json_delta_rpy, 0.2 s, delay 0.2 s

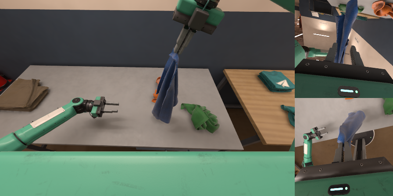R 464 -101 1340, 0 25 -97, -18 -95 -25, 4. L 453 181 989, -1 -100 -8, 100 -1 -1, 36. Base. Head 0 54. Camera 128 1 1538, 58 0 -81, 0 -100 0

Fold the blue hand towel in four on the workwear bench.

{"right": {"grip": 0.05}}
